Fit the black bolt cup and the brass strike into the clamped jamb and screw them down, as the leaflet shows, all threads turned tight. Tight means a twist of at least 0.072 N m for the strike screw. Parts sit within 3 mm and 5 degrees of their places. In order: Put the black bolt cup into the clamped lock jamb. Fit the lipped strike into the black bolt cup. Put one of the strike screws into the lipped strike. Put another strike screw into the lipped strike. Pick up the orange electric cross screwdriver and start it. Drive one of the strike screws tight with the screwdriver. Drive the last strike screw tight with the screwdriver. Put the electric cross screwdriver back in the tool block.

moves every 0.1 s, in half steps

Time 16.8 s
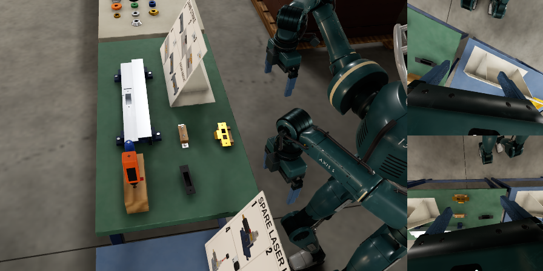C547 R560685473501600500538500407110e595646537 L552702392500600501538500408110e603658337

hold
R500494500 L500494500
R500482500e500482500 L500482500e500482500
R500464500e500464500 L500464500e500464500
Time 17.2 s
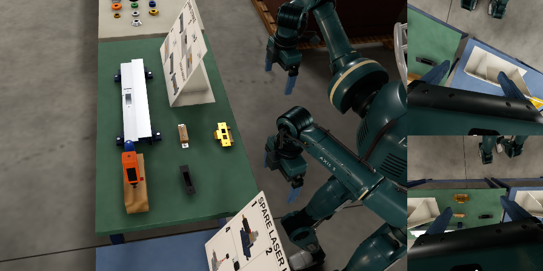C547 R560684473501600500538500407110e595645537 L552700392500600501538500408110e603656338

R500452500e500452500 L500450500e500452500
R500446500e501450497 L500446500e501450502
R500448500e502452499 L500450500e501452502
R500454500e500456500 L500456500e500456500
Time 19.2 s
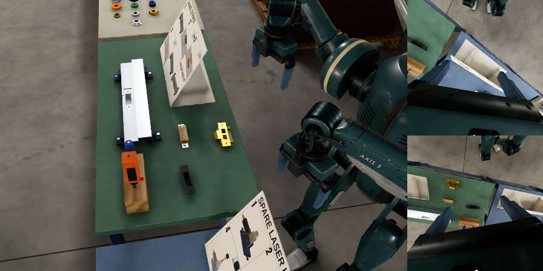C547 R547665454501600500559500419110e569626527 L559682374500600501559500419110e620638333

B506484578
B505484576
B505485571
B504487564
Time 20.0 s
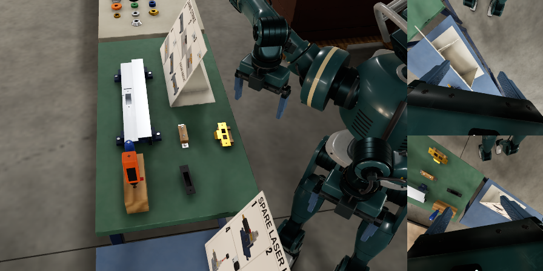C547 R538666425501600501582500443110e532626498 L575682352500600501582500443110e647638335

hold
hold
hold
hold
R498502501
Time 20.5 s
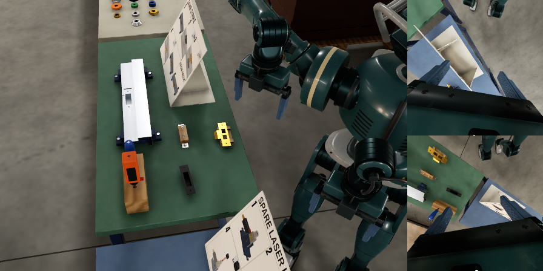C547 R538666425501600500582500443110e532627498 L575682352500600501582500443110e648638335

R490516503500508500500
R478534506500518500489
R460564510500536500500
R443590514500554500465
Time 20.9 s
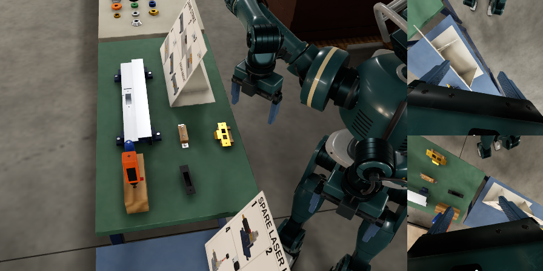C547 R535670426501600500577500436103e529631499 L575682352500600501582500443110e648638335

R431606518500570500500
R430610519498582501460
R431612521498592501461
R431610518500596500460e485584521
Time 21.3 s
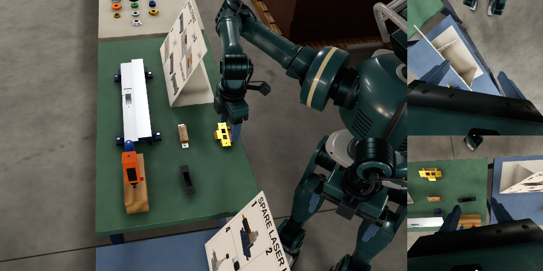C547 R520695430501600499527499404063e524649505 L575682352500600501582500443110e648638335

R431610518501600502460e497546514
R431608518501600502460e504510511
R432608520499600503500
R432608520499598503500
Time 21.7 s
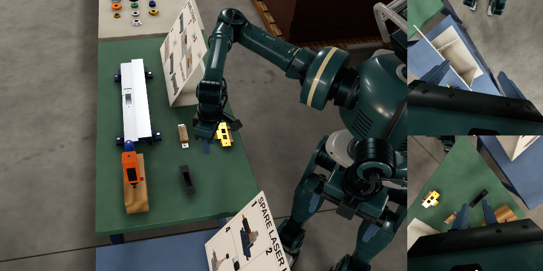C547 R508715433501600500466500406031e523655506 L575682352500600501582500443110e648638335

R432612520501594502500
R432616520500590500500
R436614518499580503500
R447608516499566503500
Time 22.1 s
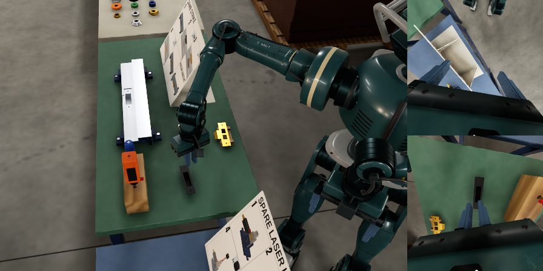C547 R493742437501600500412500452014e520666504 L575682352500600501582500443110e648638335

R462582511501546502500
R476554507500528500500
R488526503499514503500
hold
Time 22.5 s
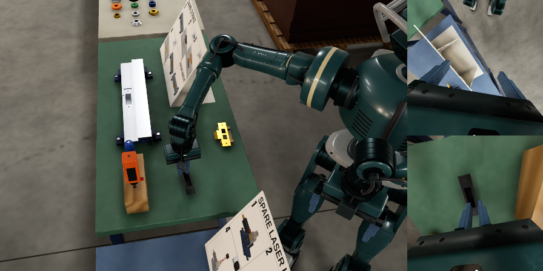C547 R488754439500600500403500475014e520676503 L575682352500600501582500443110e648638335

hold
hold
R502514499
R503530498
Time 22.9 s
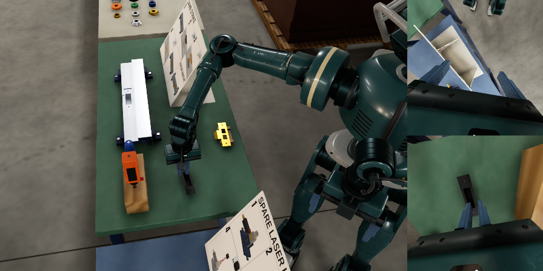C547 R488755439499600500403499475014e520677503 L575682352500600501582500443110e648638335

R503544498501498497500
R502546499
R502534499500500500500
R502518499
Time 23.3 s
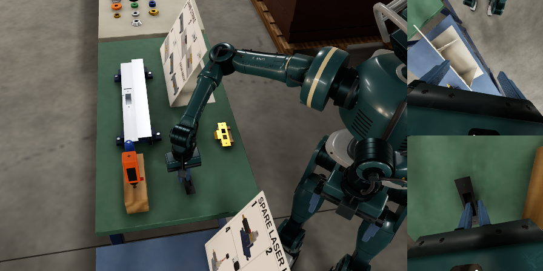C547 R488764438501600500403501474014e520683501 L575682352500600501582500443110e648638335

R500508500
hold
hold
R500498500500500500486
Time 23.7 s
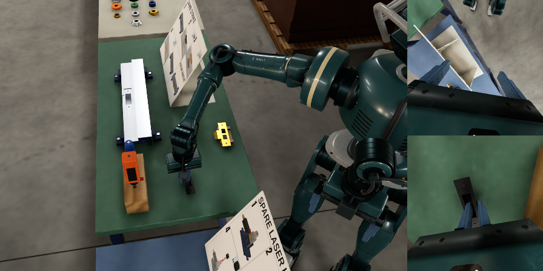C547 R488765438500600500403500474014e520684501 L575682352500600501582500443110e648638335

hold
hold
hold
hold
hold
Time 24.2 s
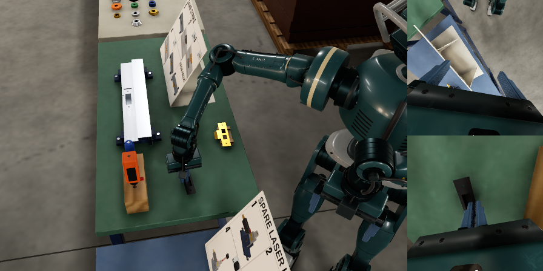C547 R488765438500600500403500474005e520684501 L575682352500600501582500443110e648638335

R500494500
R500482500
R500454500
R500426500
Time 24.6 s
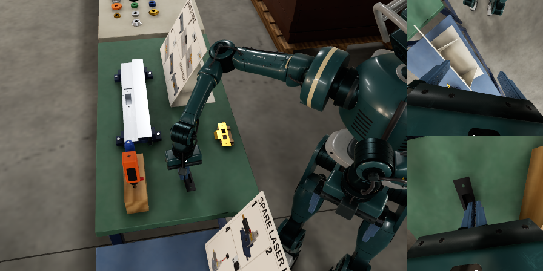C547 R488758438500600500403500474005e520681502 L575682352500600501582500443110e648638335

R500398500
R502382499
R500372500
R500372500
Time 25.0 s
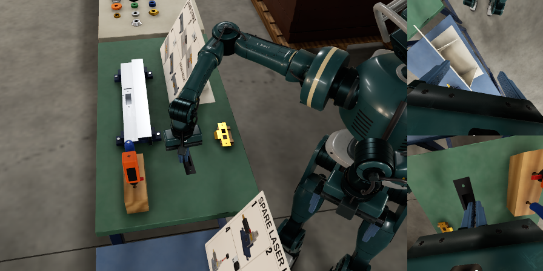C547 R488734438500600500403500474005e520666504 L575682352500600501582500443110e648638335

R500372500
R502372499
R501376502e503484501
R501388502e503470498
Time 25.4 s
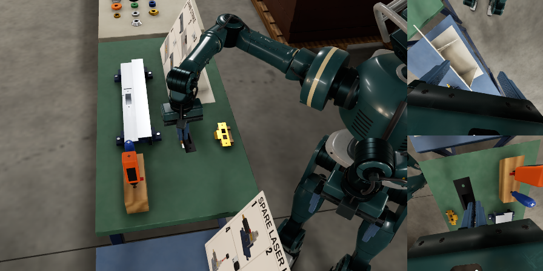C547 R488707438500600500403500474005e522659505 L575682352500600501582500443110e648638335

R500414500e503462493
R502444499e503466493
R500474500e503480498
R500492500e502492499
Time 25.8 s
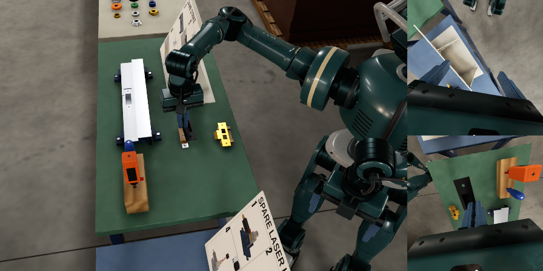C547 R488697438500600500403500474005e522653504 L575682352500600501582500443110e648638335

Re500500500
R499500498
hold
hold
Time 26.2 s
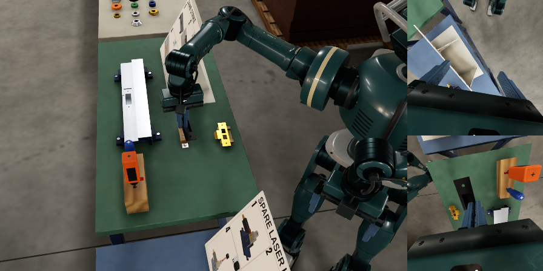C547 R488697438500600500403500474005e522652504 L575682352500600501582500443110e648638335

hold
R500490500e501490502 L500490500e500490500
R500474500e501474502 L500474500e500474500
R500460500e501462502 L500460500e500460500
R500460500e501462502 L500460500e500460500
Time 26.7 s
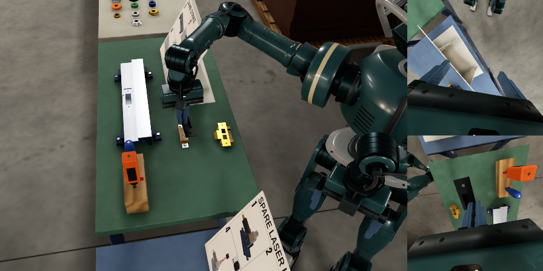C547 R488692438500600500403500474005e523648504 L575677352500600501582500443110e648633335

R500470500e501470502 L500470500e500470500
Re501486502
L500498500
hold
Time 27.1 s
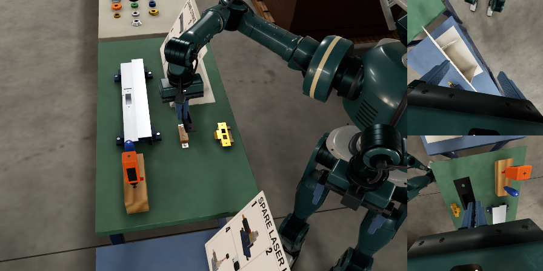C547 R488689438500600500403500474005e522644504 L575674352500600501582500443110e648629335

hold
hold
B498499502
B494495506
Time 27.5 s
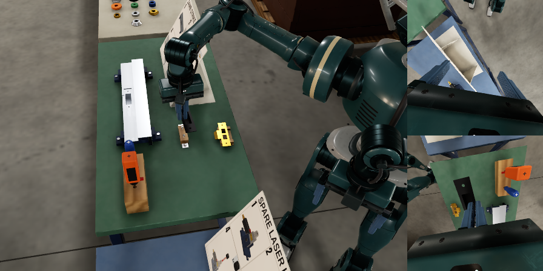C547 R488689438500600500403500474005e522644504 L576674352500600501583500444110e648629335

B488490513
B481484520
B475479526
B469474532
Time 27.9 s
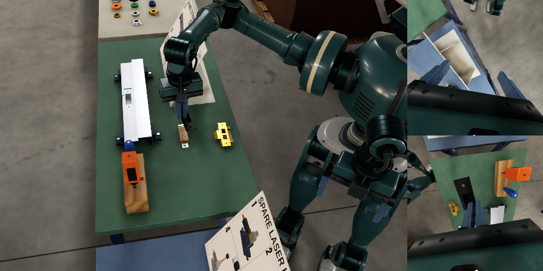C547 R488688440500600501405500468005e518644507 L580674360500600501586500449110e653629345

B465470537
B461466542
B458463546
B456462548
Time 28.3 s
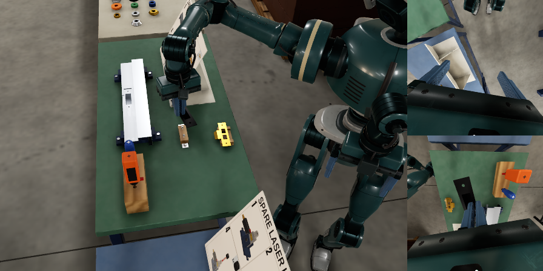C547 R486688442500600501410500457005e509644513 L588673374500600501592500460110e661629367

B455460550
B454459550
B454459550
B455461549
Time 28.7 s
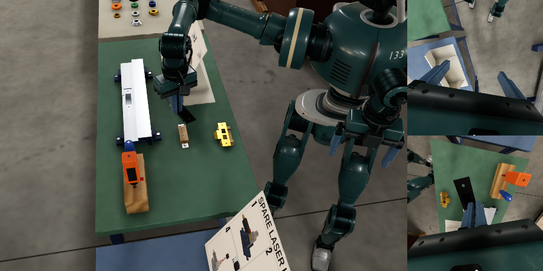C547 R484689445500600500417500444005e496643518 L594673393500600501596500474110e668629397

B457463547
B460465543
B463468540
R498500501499500498500 B467472535
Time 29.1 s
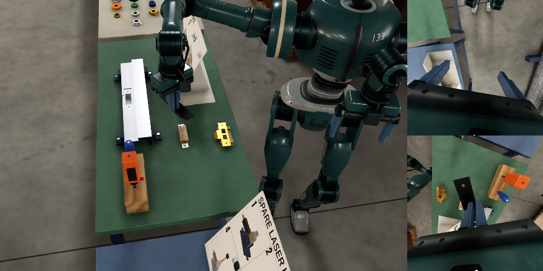C547 R482689448500600500425500434005e485644522 L598673409500600500599500486110e671629423

B472476530
B477481524
R501500497 B483486518
B490492511
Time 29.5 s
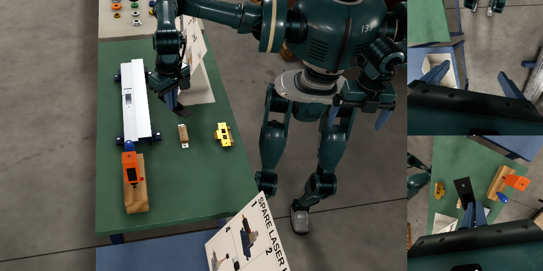C547 R480689449501600500429501430005e478644523 L599673418500600500600500492110e671629438

hold
hold
hold
hold
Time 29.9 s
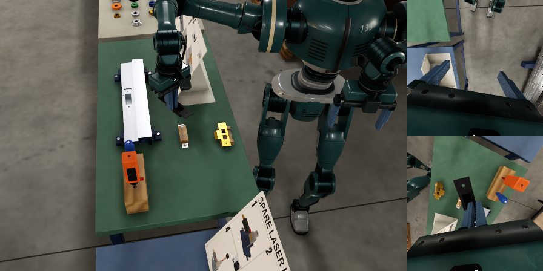C547 R481688448501600500429501429005e477644523 L599674418500600501600500492110e671629439

hold
hold
hold
R491508512500502500500e499504514
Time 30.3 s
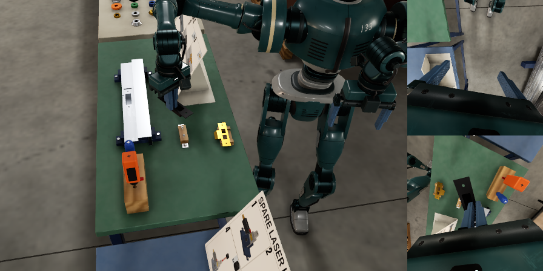C547 R481688449501600500429500429005e477644523 L599673418500600501600500492110e671629439

R482516528500504500500e504494533
R470526544500506500500e514464550
R464534557501508502500e524444558
R456538566500510500500e527446561
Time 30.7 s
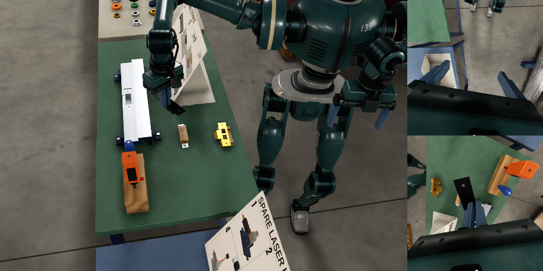C547 R474695458500600500426500433005e480638532 L599674418500600501600500492110e671630439

R450546579500512500500
R440554590500516500500
R436560599500520500500
R436560599501522502500
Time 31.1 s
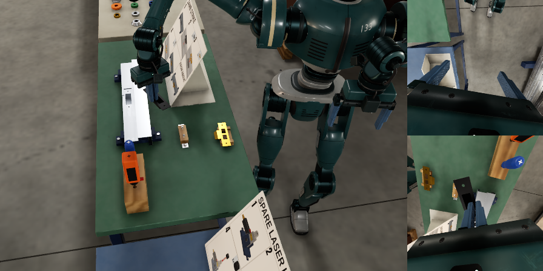C547 R464704474501600499419500441005e486631544 L599673418500600501600500492110e671630439

R437560597503524501500
R439560596503522501500
R437560597501522502500
R435562598501524502500
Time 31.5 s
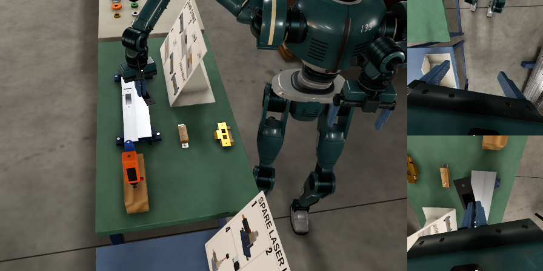C547 R451717494500600500411500455005e489629551 L599673418500600501600500492110e671630439

R437562597500524500500
R439564596500522500500
R438566594501520502500
R439568593501518502500
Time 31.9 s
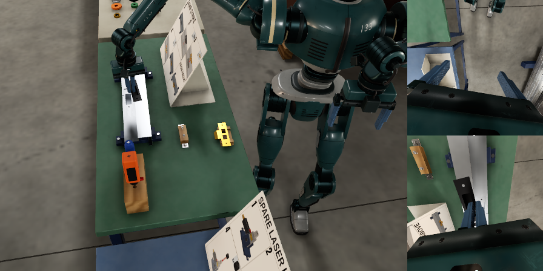C547 R436732517500600500404500472005e488634553 L599673418500600501600500492110e671630439

R446570584500516500500
R453568573500514500500
R467556550501508502500
R482538528501504502500
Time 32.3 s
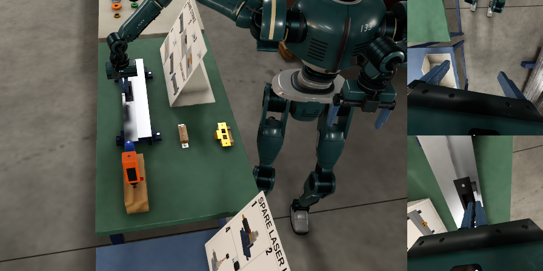C547 R428745530500600500402500479005e484644552 L599673418500600501600500492110e671630439

R491518512
hold
hold
R501500502
R499508505500502500500
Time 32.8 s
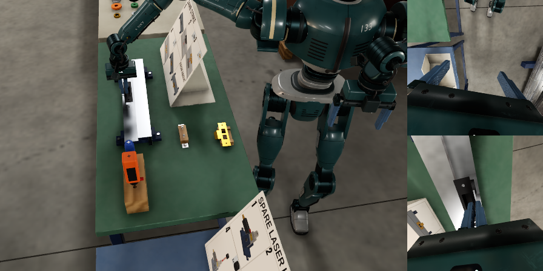C547 R427746531500600500402500480005e484645551 L599673418500600501600500492110e671629439

R496518509
R493530511500504500500
R491536512
R496536509502502499500
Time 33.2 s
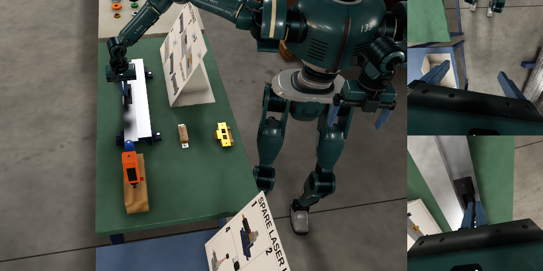C547 R426752534500600500402500482005e482649550 L599673418500600501600500492110e671629439

R500532504504500495500
R503524501
R502516499502500496500
R502508499
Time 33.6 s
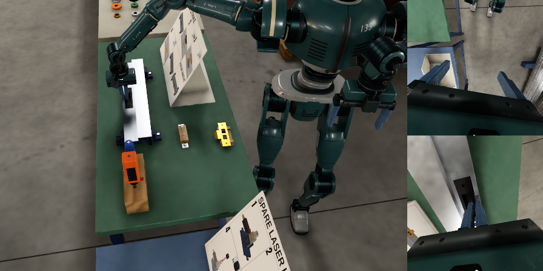C547 R426757534503600502402503482005e480653547 L599673418500600501600500492110e671629439

R502504496499500498500
R500504496497500499500
hold
R498504497499500503500
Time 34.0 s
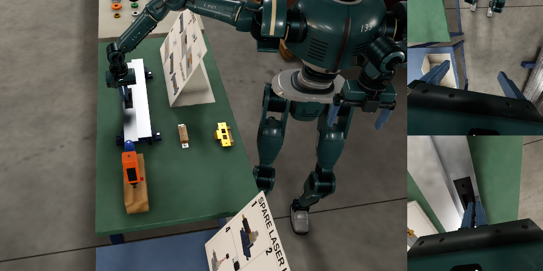C547 R426757534503600501402504482005e480654546 L599673418500600501600500492110e671629439

R497504499
R497504499499500505500
R498504501499500505500
hold
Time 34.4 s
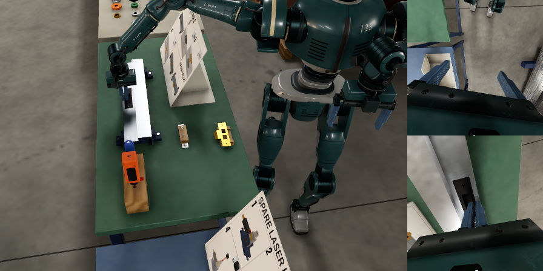C547 R426758534500600500402500482005e480653547 L599674418500600501600500492110e671630439

hold
hold
hold
R500500500500500500510
R500500500500500500509
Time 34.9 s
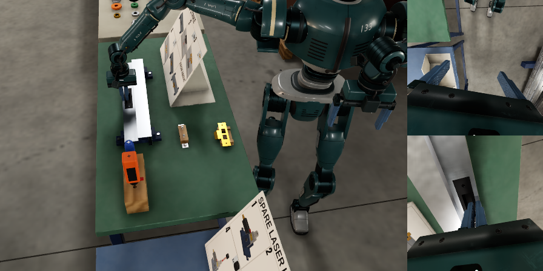C547 R426758534500600500402500482008e481653547 L599673418500600501600500492110e671629439

hold
hold
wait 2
R501492497
R504480491
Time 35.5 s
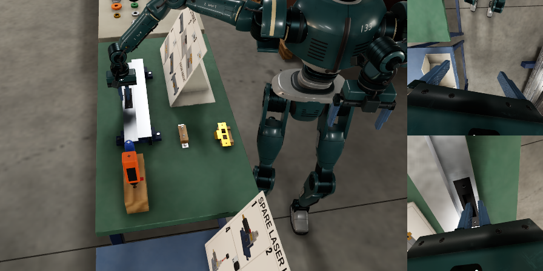C547 R426757534500600500402500482014e481653547 L599673418500600501600500492110e671629439

R512466469e508478514
R524458443500500500503e512466512
R541460417
R557468400500502500505
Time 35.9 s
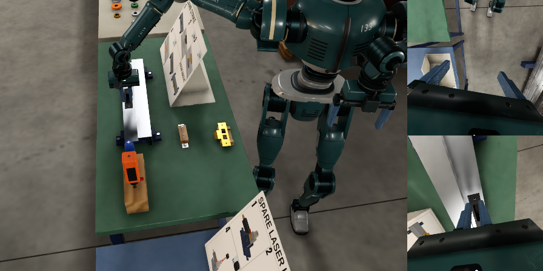C547 R432749521500600500402500482021e482646549 L599673418500600501600500492110e671630439

R569478393
R580484396500502500506
R589490404
R595494414499502498505e498488485
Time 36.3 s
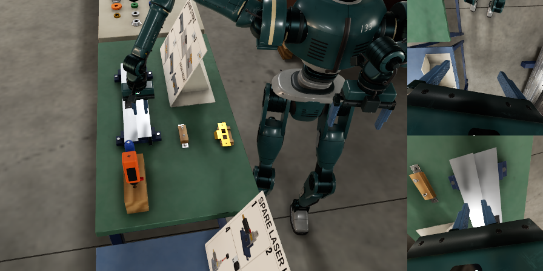C547 R449746500499600501401500483032e482640545 L599673418500600501600500492110e671630439

R604498425e497496488
R612502434499502498500e496496486
R618506447500504500500e494502483
R624510458e492508484
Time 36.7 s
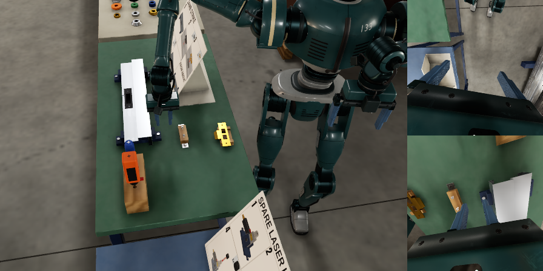C547 R473746487500600501401500485033e481639542 L599673418500600501600500492110e671629439

R628514472e491514485
R626516484499502498503
R626520496
R628526507500502500500
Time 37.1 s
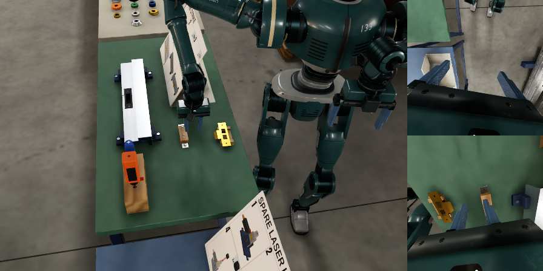C547 R499750485500600500401500486036e479643537 L599673418500600501600500492110e671629439

R618534517500502500500
R606538520
R577536519499502498500
R548528513
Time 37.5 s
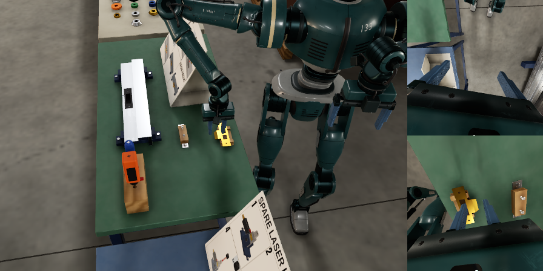C547 R518757488500600500401500487036e476654530 L599673418500600501600500492110e671629439

R521516508
R508506505
hold
hold
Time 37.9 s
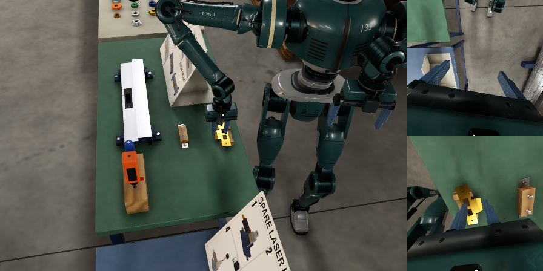C547 R520758489500600500401500487036e476656528 L599673418500600501600500492110e671629439

R500514500
R501530502
R500540504
R500538504
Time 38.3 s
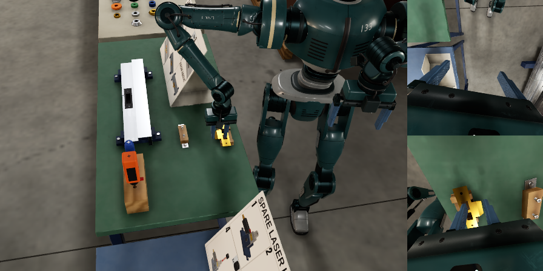C547 R520764490500600500401500487036e475660526 L599673418500600501600500492110e671629439

R501528502
R500516500
R500508500
hold
